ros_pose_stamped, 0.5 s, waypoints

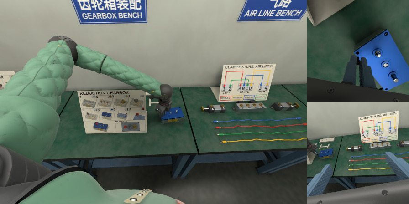R 421 -583 1372, 77 40 -50, 46 -89 1, 110. L 635 96 922, 0 0 -100, 91 -41 0, 8. Base. Head 16 47. Camera 137 18 1591, 65 19 -74, 28 -96 0
right_pose: {position: {x: 0.4207, y: -0.5828, z: 1.3724}, orientation: {x: -0.840, y: -0.207, z: -0.487, w: 0.115}}
right_gripper: {position: 0.1100}
left_pose: {position: {x: 0.6346, y: 0.0962, z: 0.9224}, orientation: {x: 0.840, y: 0.542, z: -0.002, w: 0.000}}
left_gripper: {position: 0.0084}
base: {forward: 0.0000, left: 0.0000, turn_left: 0.000}
head: {pan: 0.279, tilt: 0.820}

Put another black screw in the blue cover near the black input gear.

right_pose: {position: {x: 0.4206, y: -0.5830, z: 1.3722}, orientation: {x: -0.840, y: -0.207, z: -0.487, w: 0.115}}
left_pose: {position: {x: 0.6339, y: 0.0978, z: 0.9075}, orientation: {x: 0.844, y: 0.536, z: -0.002, w: 0.001}}
left_gripper: {position: 0.0003}
head: {pan: 0.278, tilt: 0.820}
